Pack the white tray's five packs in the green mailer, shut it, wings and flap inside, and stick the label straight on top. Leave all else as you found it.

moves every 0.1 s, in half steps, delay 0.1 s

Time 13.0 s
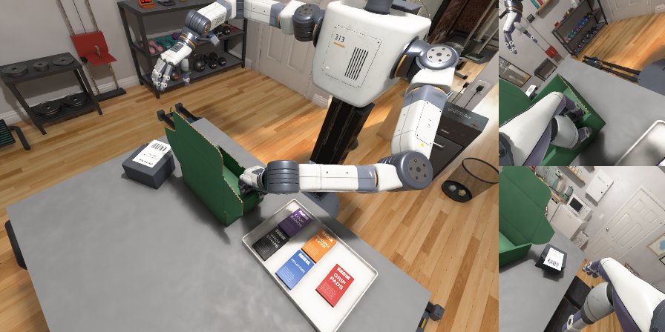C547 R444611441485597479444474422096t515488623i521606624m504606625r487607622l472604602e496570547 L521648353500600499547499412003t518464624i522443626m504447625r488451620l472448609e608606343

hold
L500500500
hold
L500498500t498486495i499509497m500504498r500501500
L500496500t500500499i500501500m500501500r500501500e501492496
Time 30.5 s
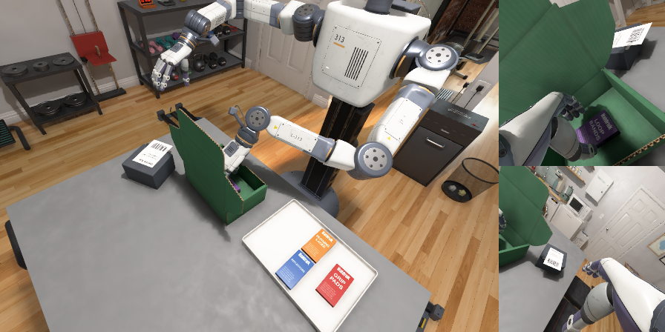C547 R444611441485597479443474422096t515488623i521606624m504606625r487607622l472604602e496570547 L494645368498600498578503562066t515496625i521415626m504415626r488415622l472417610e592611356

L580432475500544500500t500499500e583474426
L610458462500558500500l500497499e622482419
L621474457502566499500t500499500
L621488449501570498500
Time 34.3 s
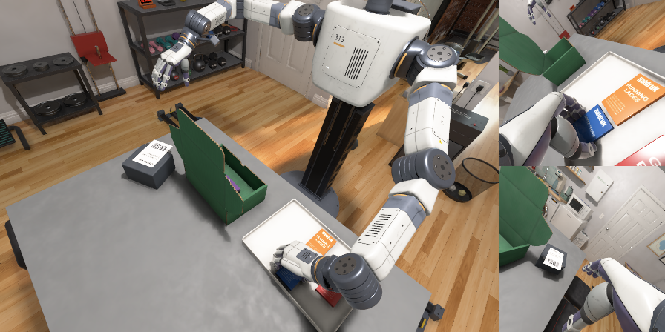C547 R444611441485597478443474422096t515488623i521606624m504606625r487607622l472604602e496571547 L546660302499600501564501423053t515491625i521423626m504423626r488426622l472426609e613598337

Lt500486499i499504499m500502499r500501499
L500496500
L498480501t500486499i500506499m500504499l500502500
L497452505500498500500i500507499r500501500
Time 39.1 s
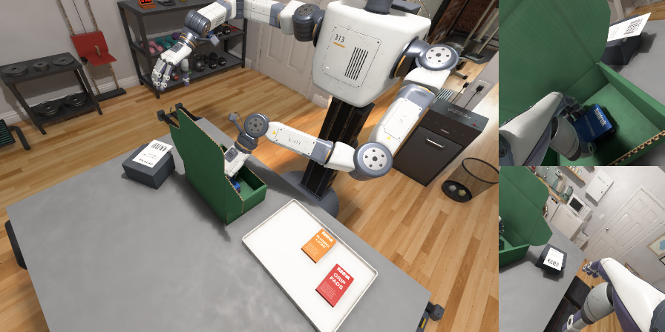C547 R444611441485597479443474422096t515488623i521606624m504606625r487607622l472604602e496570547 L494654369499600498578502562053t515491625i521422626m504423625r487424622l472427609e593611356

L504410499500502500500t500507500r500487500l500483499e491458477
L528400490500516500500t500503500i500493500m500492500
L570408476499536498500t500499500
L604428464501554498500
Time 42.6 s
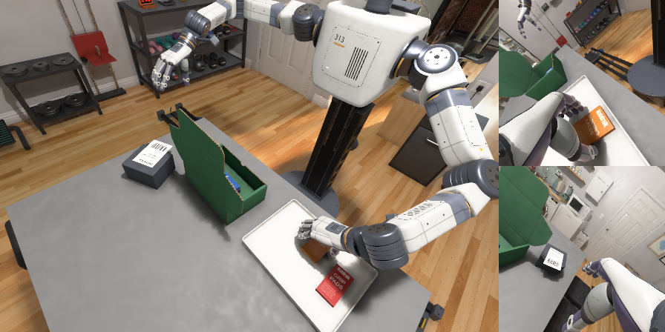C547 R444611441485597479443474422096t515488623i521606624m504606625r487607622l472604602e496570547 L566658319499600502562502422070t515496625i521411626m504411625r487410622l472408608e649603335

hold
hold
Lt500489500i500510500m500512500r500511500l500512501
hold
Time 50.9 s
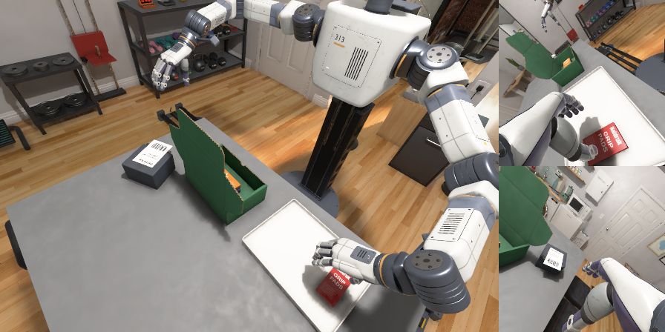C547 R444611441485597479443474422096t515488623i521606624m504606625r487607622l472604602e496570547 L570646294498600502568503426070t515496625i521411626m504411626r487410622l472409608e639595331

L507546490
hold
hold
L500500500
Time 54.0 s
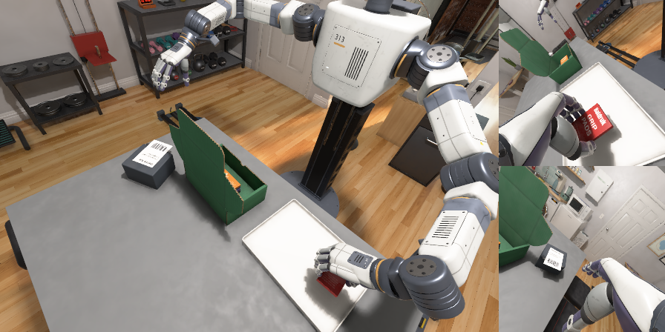C547 R444611441485597478443474422096t515488623i521606624m504606625r487607622l472604602e496570547 L566644297499600500572501431050t515488625i521423625m504423625r487424621l472427609e641595331

L401460597502444501500
L400466600501444502500
L400470600501444502500
L401476597501444502500
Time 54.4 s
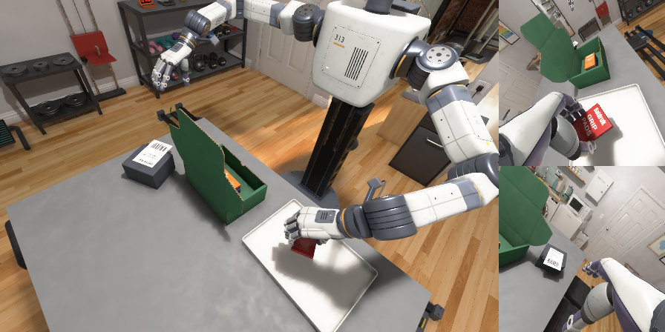C547 R444611441485597479443474422096t515488623i521606624m504606625r487607622l472604602e496571547 L545635319499600500594501467050t515488625i521423625m504423625r487424621l472427609e643595331

L401482597501444502500
L404488594501446502500
L408494591501448502500e410508511
L409502589501448502500
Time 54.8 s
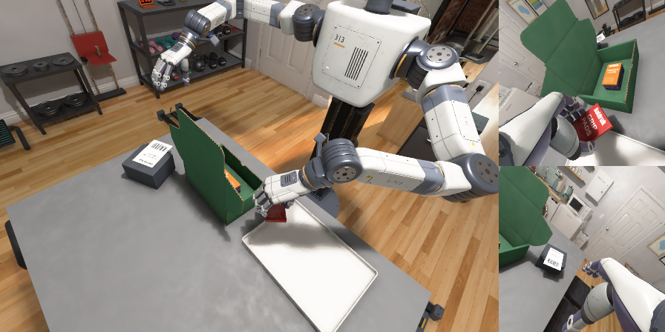C547 R444611441485597479443474422096t515488623i521606624m504606625r487607622l472604602e496571547 L525632338499600500600501504050t515488625i521423625m504423625r487424621l472427609e629597333

L410506586500448500500
L410510586500448500500
L412510584500450500500
L413512587498450501500
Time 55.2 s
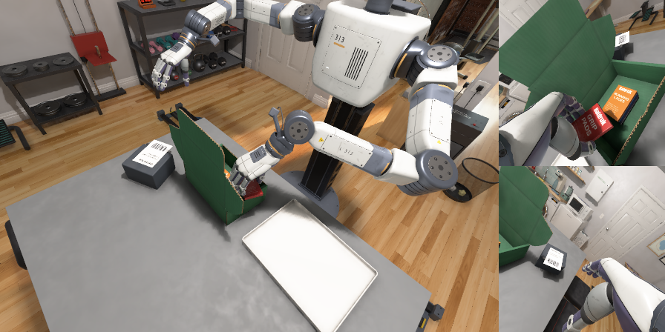C547 R444611441485597479443474422096t515488623i521606624m504606625r487607622l472604602e496571547 L507633355499600499592501539050t515488625i521423625m504423625r487424621l472427609e606601341

L419510579498452501500e386504572
L448506552498468501500
L481502520
L500502500500498500500
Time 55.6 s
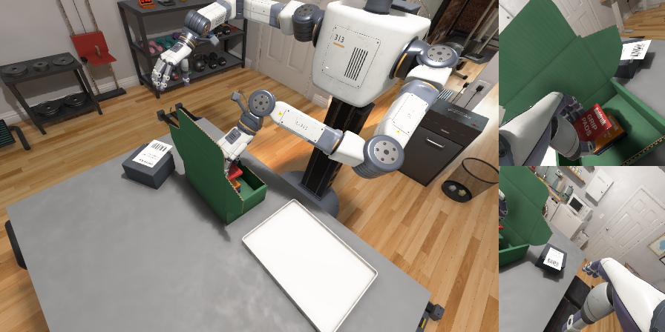C547 R444611441485597479443474422096t515488623i521606624m504606625r487607622l472604602e496571547 L494635368499600498578502562050t515488625i521423625m504423625r487424621l472427609e590601352

hold
hold
L498526501
L498552501
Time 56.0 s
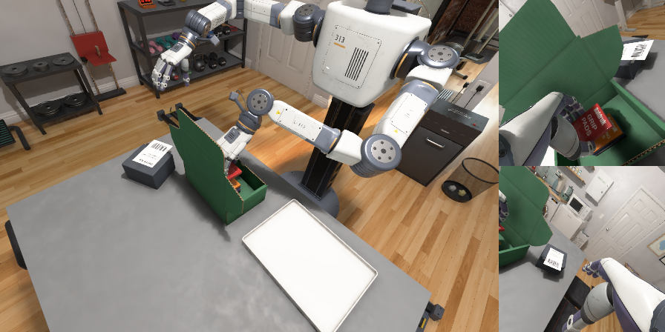C547 R444611441485597479443474422096t515488623i521606624m504606625r487607622l472604602e496571547 L494635368498600498578502562050t515488625i521423625m504423625r487424621l472427609e590602352

L502562499
L502552499
L502540499
L500528500
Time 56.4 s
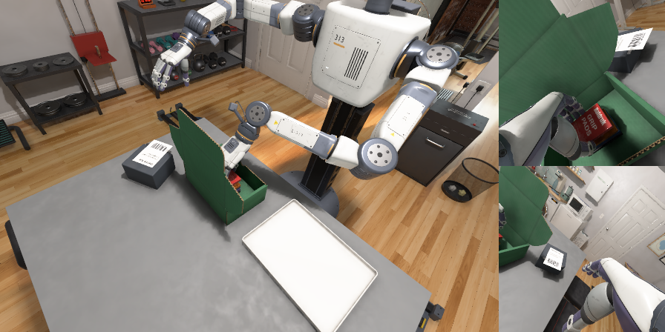C547 R444611441485597479443474422096t515488623i521606624m504606625r487607622l472604602e496571547 L494646368499600498578502562050t515488625i521423625m504423625r487424621l472427609e592606353

L501514502
hold
L500500500
hold
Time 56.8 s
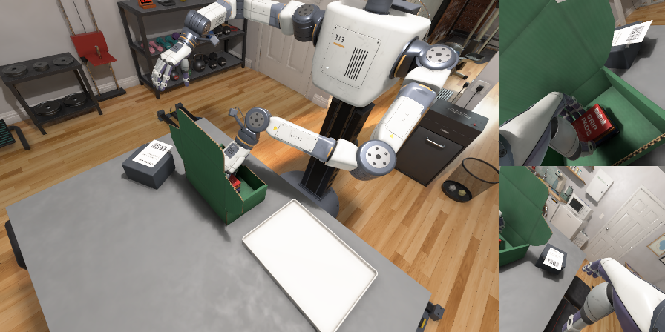C547 R444611441485597479443474422096t515488623i521606624m504606625r487607622l472604602e496571547 L494649368499600498578502562050t515488625i521423625m504423625r487424621l472427609e592608354

hold
L500498500t499493500i500503500m500502500r500501500
L500494500t500499500i500500501m500501500r500500501
L500484500t500502500i500498500m500498500r500498500l500498500
L500470500t500504500i500496500m500496500r500496500l500495500
L498438501t500509499i500489499m500488499r500487499l500486500e490468488
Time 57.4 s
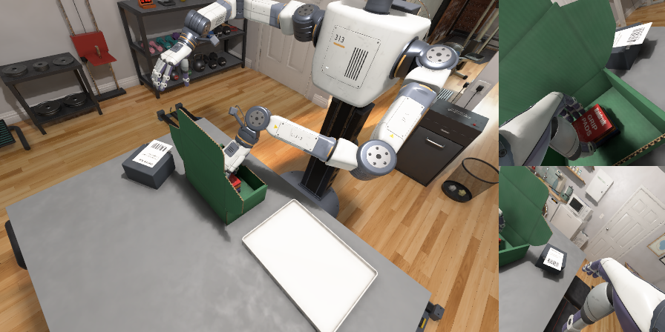C547 R444611441485597479443474422096t515488623i521606624m504606625r487607622l472604602e496571547 L494646368499600498578502562055t515491625i521420626m504421625r487422622l472425609e592607354

L500418500m500489500r500488500l500483499e487458485
L500436500t500503500m500493500
hold
hold
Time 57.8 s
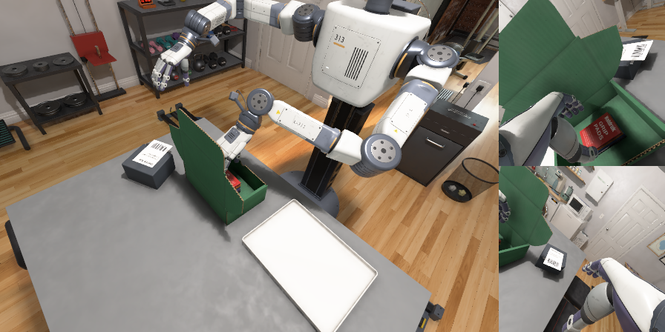C547 R444611441485597479443474422096t515488623i521606624m504606625r487607622l472604602e496571547 L494635368499600498578502562071t515497624i521411625m504411625r487410622l472408608e590601351

Ll501501500
hold
R501496489491504490500t500511501i500489501m500488500r500488500l500491505 L510496493507496510500t500489500i500513500m500512500r500512500l500515501
R501488468474512476500 L529490477520488527500l500515501
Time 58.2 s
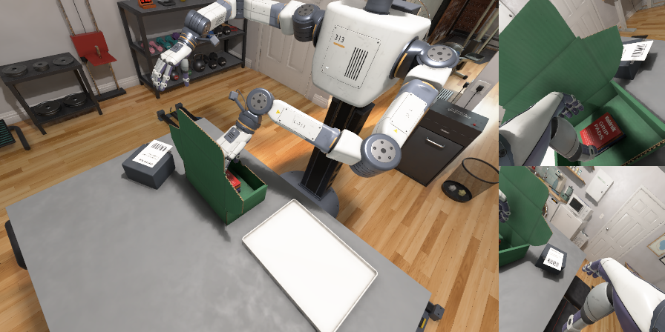C547 R444611440487596477442473423096t515490624i521603625m504604625r488604622l472603603e496571547 L494634368496600500578503563066t515494625i521413625m504413626r487412622l473413609e591602351

R503484451462518463500t500513501i500487501m500488500r500489500l501491504 L547488461532484541500t500490500i500513500m500512500r500512500l500513500
R503484445457520458500t500512500i500489500m500488500r500489500l501491503 L554486455537482548500t500490500i500505500l500504500
R503488445455520459500t500513500i500489500m500488500r500488500l500491502 L554486455537480550500t500497500i500505500m500505500r500505500
R504496447455520459500t500512500i500490500m500488500r500488500l500483502 L552484458537480548500t500497500e621548488
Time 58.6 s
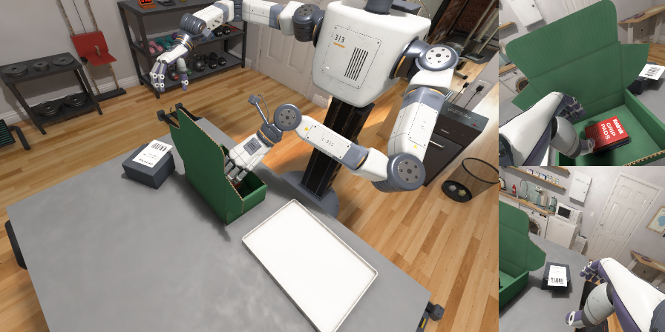C547 R445608428507587451426472440065t515507624i521586626m504587625r488588622l473590608e493573543 L503631360465591520567510573041t515482625i521426625m504425625r487424622l473425609e613613344

R504502447455520459500t500511500i500489500m500488500r500488500l500486501 L550486457537482548500i500501500m500501500e617540495
R505510445454520457500t500510500i500489500m500489500r500489500l500494500 L550486450537482548500t500494499i500502500m500502500
R506520442455520459500t500504500i500498500m500499500r500494500l500499500 L550486444537480550500t500497500i499500500m500501500
R507530444457520458500t501518496i500491498m500495498r500496500l500498500 L549484438537480548500t500496499i500502500m500502499
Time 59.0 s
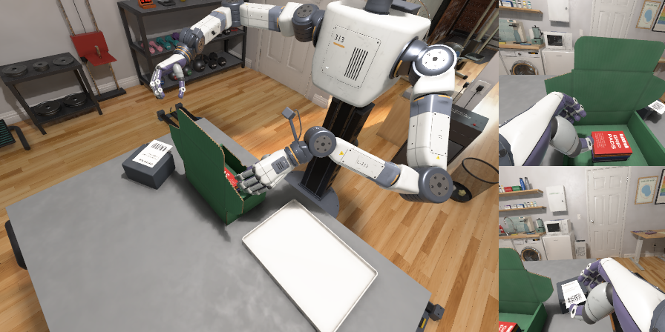C547 R447608418519566427413478457042t515518625i521575626m504575625r488575622l472577609e491577540 L511628353438571533555510583036t515479624i521428625m504427625r487427622l472425609e631619344

R506536442457520458500t500500499i500498500m500499500 L546482427536482546500t500501500i500499500m499500500
R507544436454520457500t501513497i500489498m500493499 L540474407534482544500t500501500m500499500
R500540434460518463500t499494502i500501501m500499501 L529470392529484537500i500499500m500499500e546492501
R488530431474514474500t500507500i500497500m500499500 L516470381521488529500e523470479
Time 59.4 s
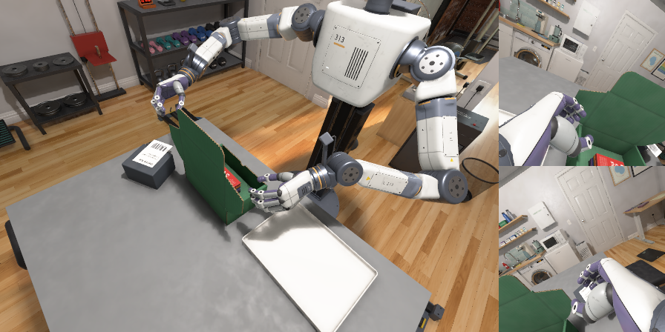C547 R448614405523535409404494473027t516527623i521568625m504571625r488573622l472575609e490593533 L519622337416539537542504591036t515479624i521428625m504428625r487427622l472425609e649624349

R485516442485508485500t499493502i500505501m500502501 L492472392514492521500
R493506467 L463482423507496510500
L457488458504498505500
L473494487
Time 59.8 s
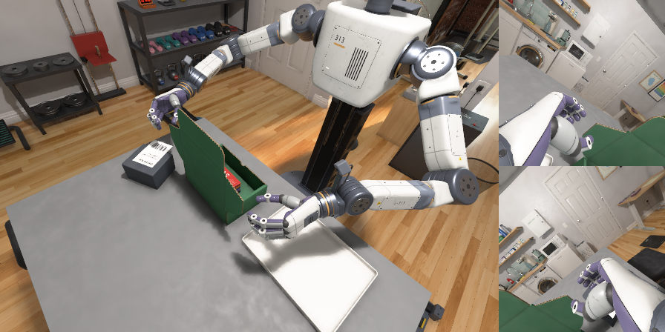C547 R446617395521524405402500478035t515522625i521572625m504572626r488573622l472575609e492608522 L514616317410525536538501593036t515479624i521428625m504428625r487427622l472425609e646617343

hold
hold
hold
R507500490t500506500i500495500m500494500r500495500l500496500 L490502509t500495500i500504500m500504500r500506500l500504500
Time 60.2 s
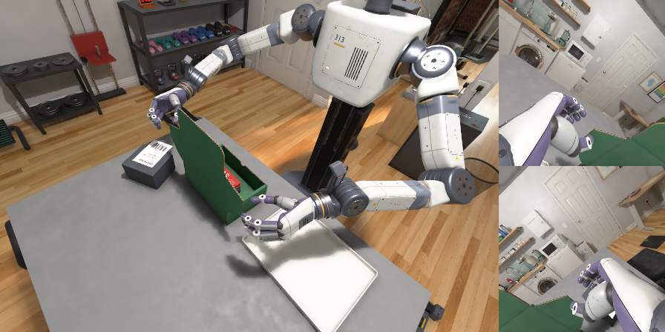C547 R446617395521524405402500478036t515521625i521572625m504572626r488573622l472575609e492608522 L513616317410525536537500593036t515479624i521428625m504428625r487427622l472425609e645617343

R517500480 L481502522
R523500473t500506500i500494500m500494500r500495500l500496500e507524479 L475502530i500504500m500504500r500506500l500504500
R525500472t500505500i500494500m500494500r500494500l500495500e506524477 L475500528t500496500i500504500m500504500r500506500l500505500
R525500472t500505500i500495500m500494500r500495500l500495500e508524477 L476500526t500496500i500504500m500504500r500506500l500505500
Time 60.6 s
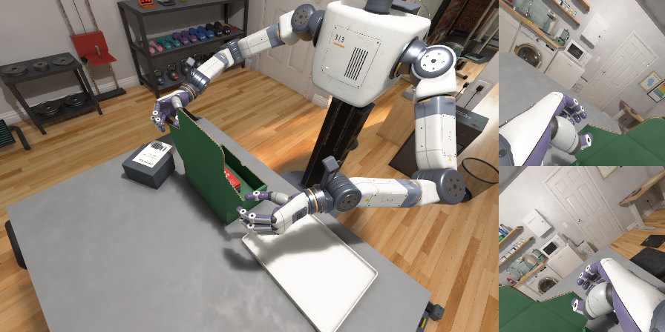C547 R450617391521524405402500478023t515528625i521566626m504565626r488567622l472570609e493612518 L509616322410525536537500593026t515474624i521432625m504432625r487434622l472430609e640621346

R522500475t500505500i500494500m500494500r500494500l500495500e508522479 L478500525t500496500i500504500m500504500r500506500l500505500
R514500484t500505500i500494500m500494500r500494500l500494500e506514486 L485500519t500496500i500504500m500504500r500506500l500505500
Rt500505500i500494500m500494500r500494500l500494500e503506495 Lt500496500i500504500m500504500r500506500l500506500
Rt500505500i500494500m500494500r500494500l500494500 Lt500496500i500504500m500504500r500506500l500506500
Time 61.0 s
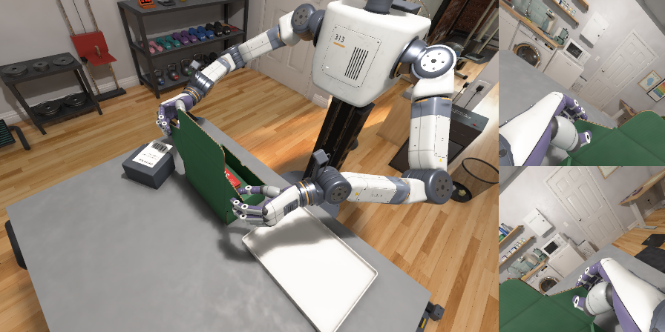C547 R453617387521524405402500478009t515534625i521559626m504558626r488559622l472563610e494615515 L506616325410525536537501593016t515469624i521437625m504437625r487441622l472437609e637624348

Rt500505500i500494500m500494500r500494500l500494500 Lt500496500i500505500m500504500r500506499l500506500
Rt500501500i500494500m500495500r500499499l500494500 Lt500496500i500505500m500504500r500506499l500506500
Rt501505498i500498499m500499499r500497499l500492500 Lt499500500i500505500m500504500r501501499
Rt501510496i500497498m500498498r500497499 Li500505500m500505500l501500500
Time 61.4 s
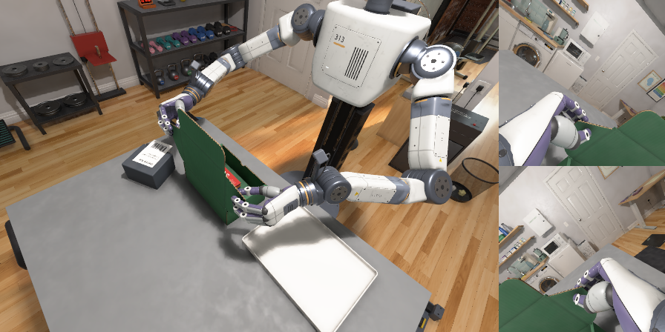C547 R453617387521524405402500478003t515535625i521553626m504553626r487557622l472555610e494615516 L506616325410525536537501593009t515467625i521443625m504442625r487446622l472443610e637624348

Rt502516494i499495497m500498497r500498499 Li500505500m500505500
Rm500496498r501497499 Li500505500m500505500
Rm500495498r501496498 Lt500497500i500501500m500499500l500501499
Rt501513496i500495498 Lt501491498i500503498m500501499
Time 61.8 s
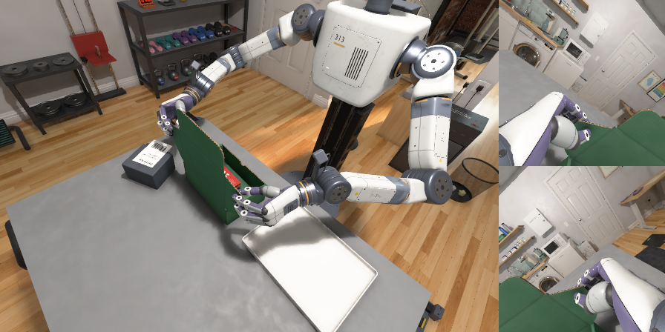C547 R453617387522524405402500478000t515538624i520552625m504554625r487557622l472551610e494615515 L506616325410525536537501593004t515467625i521448626m504447625r488445621l473442609e637624348

Lt501486496i499505497m500502498
Rr500497499 Lt502484495i499507498m500504499r500501499
R499500502 Li499507498r500502499
Lt502487496
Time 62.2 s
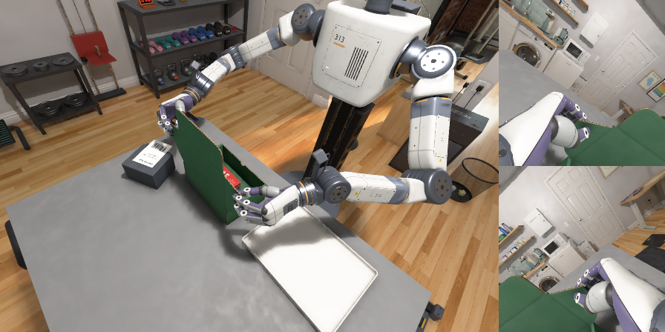C547 R453617387522524405402500478000t515538624i521552625m503554626r487556622l472551610e494615515 L506616325410525536537501593000t515463624i521449625m504447625r488444621l472442609e637624348

Li500508497m500504498
hold
Li499507497
hold
R507500504500506500500 L507500509500494500500
R522500512500516500500 L517502522500484500500
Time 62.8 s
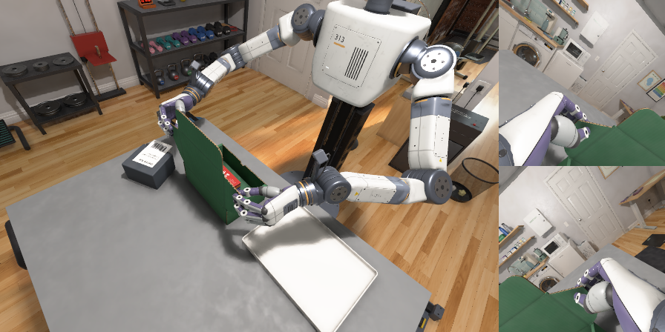C547 R454617387520524405402500479000t515538624i521552625m503554626r487556622l472551610e495616515 L506616326410525535536501593000t515463624i520449625m503448625r488445621l472442609e637625349

R537502519500526500500 L523502535500474500500
R545502518499532498500 L524504541500468500500
R547504511499534498500e582586468 L519504544500466500500e472572599
R547506505499536498500t501512496m501494497e584580453 L511506547502464499500e463564604
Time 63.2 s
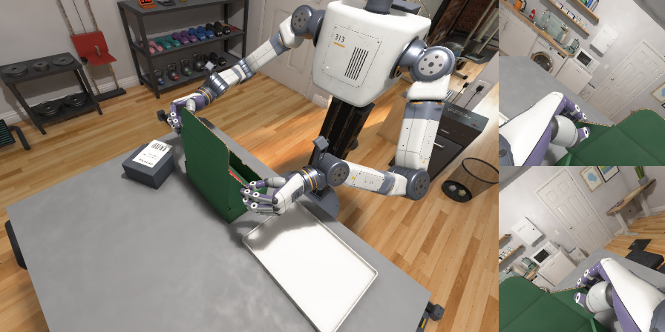C547 R460617391501524403400500499000t515539624i521552625m503554626r487557622l472551610e509632513 L511617332405525516517501599000t515462624i520449625m503447625r488444621l472442609e635639365

R549506498500538500500e589576439 L506508548502462501500e454554607
R548506493500540500500e593568425 L499508548502460501500e451540599
R546506487499540498500e593556417 L493508548500460500500t500488496i500508497m501504498e451526583
R544506481499540498500e591546411 L489508547500462500500e449514569
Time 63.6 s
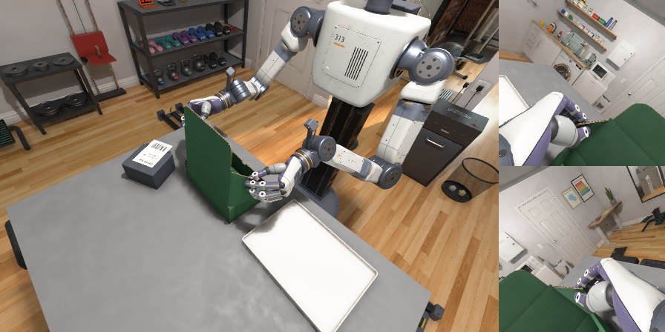C547 R467618392478525406403500523000t515539624i521552625m504553625r487555621l472551610e522643504 L513617339403524493493501600000t515462624i520449625m503448625r488446621l472443609e629646380

R541508478499538498500e574530418 L484510546500464500500e449506554
R542508473500534500500e552516429 L480512545502466499500e449500542
R538514479496524501500e524506460 L485516542501474502500e468498520
R531522493493512504500e501502504 L498524536498488507500e503500497
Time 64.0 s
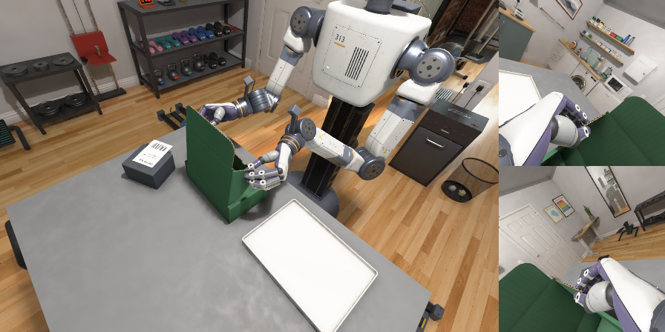C547 R476619389453523415412500548000t516539624i521553625m504553625r488554621l472551610e538649487 L511619346409523467466500594000t516462624i521447626m504448625r488446621l472443609e618648392

R527530509491504505500e497500534 L509532531496498507500e532506489
R525536514491500505500 L515538529496502507500e541508499
R522538512490498503500 L513542525498504509500e540510507
R520540511490496503500e531508535 L512544521498504509500
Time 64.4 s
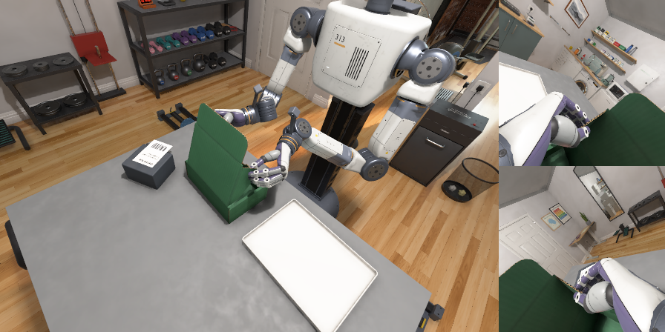C547 R480623392450516415414500550000t515539624i521553625m504553625r488554621l472551610e538650492 L515623351408517464463501593000t515462624i522446626m504447625r488446621l472443609e623649391

R518544512491496505500e537508535 L511546518496506509500
R515544510489494505500 L511548516497506511500t499489496
R512536505491494505500 L505540511498506509500
R506522500 L500524508
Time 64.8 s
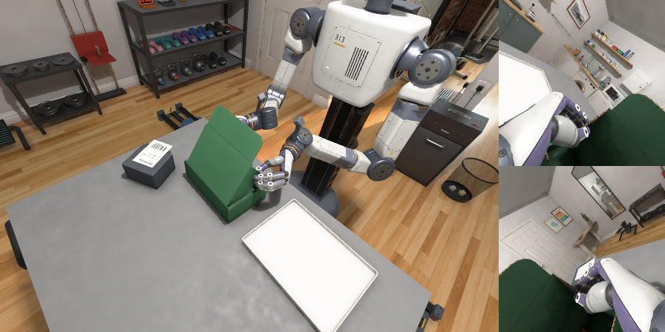C547 R483631395452507413413500549000t515539624i521553625m504554626r488554621l472551610e545651501 L519630354406507465465501594000t515462624i522447626m504447625r488446621l472443609e633651394

L495512504500504500500
hold
hold
R501502498t500509497i500495498m500496498 Lt501485494i498514494m500505497
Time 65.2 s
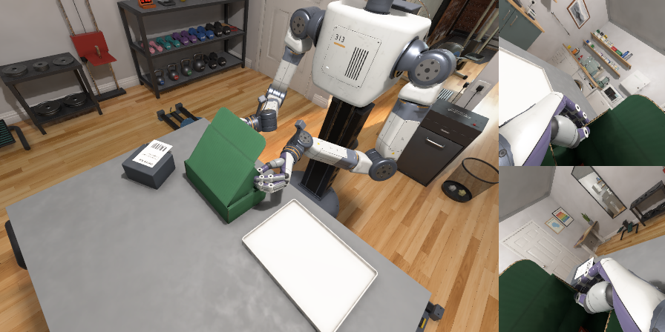C547 R483632395452506413412500548000t515539624i521553625m504554626r488554621l473551610e545651502 L519631354406506466466501594000t514462624i522447626m504447625r488446621l472443609e633651394

R502502499t500503499i500498499m500498499 Lt503474488i498520491m500509496r500502500
R502502501t500499500i500501500m500501500r500501500l500501500 Lt504466483i498524488m501511495r500503499l500501500
R506500507t500497500i500503500m500503500r500504500l500503500 Lt505466483
R510498522t500495500i500505500m500505500r500506500l500505500 Lt505466482m501511494r500502499
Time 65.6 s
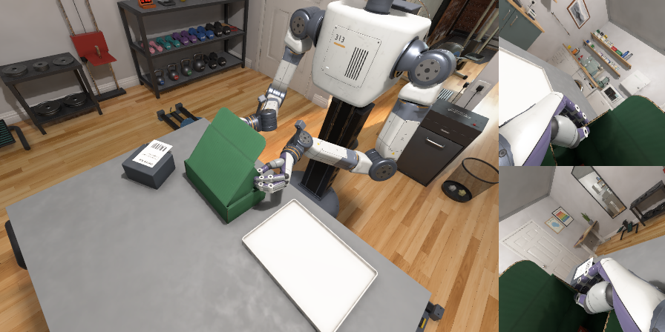C547 R484632396452507412412500548004t514537624i521556625m504556626r488555621l473552609e546651503 L519631354406506466466501594000t514461624i521448626m505447625r488448620l472444609e633651394

R513496540t501483500i500517500m500514499r500512500l499519500 Li498524487
R521484552504498501500t501473500i500528499m501527498r500524501l500526501 Ll500501500
R531470549514494504500t500472500i500529500m500529499r500529501l499529500e496486557
R546434522529484508500m500519500l499522499e469486530
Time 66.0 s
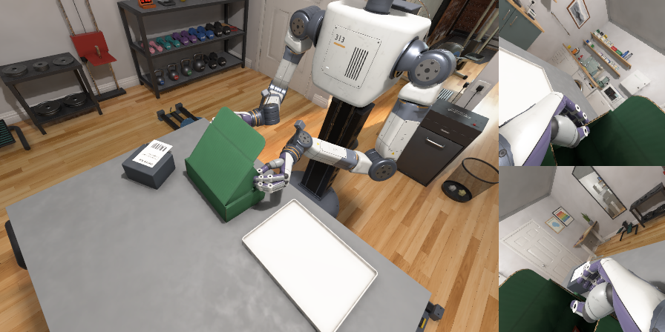C547 R488629405454510412411498546053t515513625i521582625m504581625r487578622l472579611e547650513 L519631354406506466466501594000t514461624i521448625m504447625r488448620l472444609e633651394

R558400492545476512500t500491500m500509501r500512499l500512498e442490485
R563382472554472514500l501505498e425496434
R565380465558470515500m500501500r500501500l501502499e419492390
R559392458558470515500e417482355
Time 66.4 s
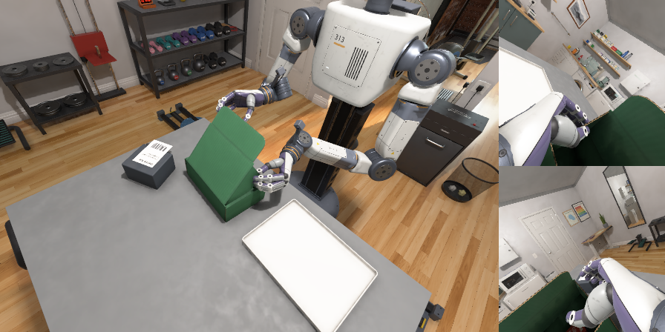C547 R501608402467538413406477525071t515504625i521589625m504590626r487590621l473588609e534648502 L518631354406506466466501594000t514461624i521448625m504447625r488448620l472445609e633651394

R548402451558470515500e418462330
R535418440559468516500e423442326
R522432431559468516500e433424338
R506450419558470515500e442414363
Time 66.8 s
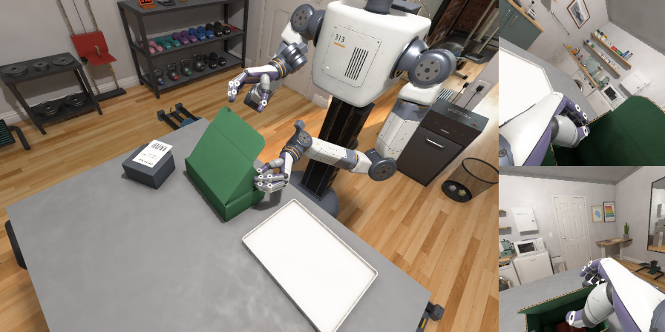C547 R509592391479567429407464493071t515504625i521590625m504589625r487590622l473588609e518638469 L518631354406506466466501594000t514461624i521448625m504447625r488448620l472445609e633651394

R493464410558470515500e451408387
R480482400558470515500e456408411
R471492392556470515500e443396433
R468500388556470515500e435380448
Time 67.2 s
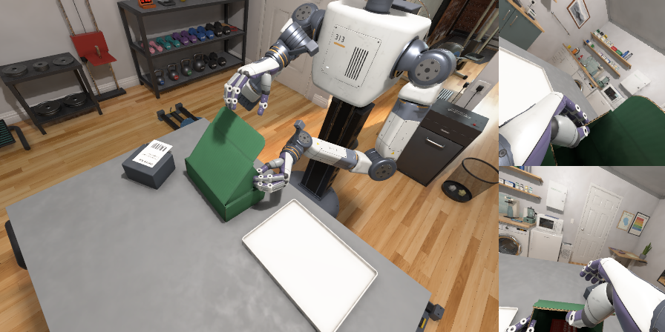C547 R507588372483589458416465459071t515504625i521590625m504589625r487590622l473588609e508618449 L518631354406506466466501594000t514461624i521448625m504447625r488448620l472445609e633651394

R468508395552472514500e438372459
R482530430538480510500e456410484
R499548469523488506500e469454507
R507542494e483486513
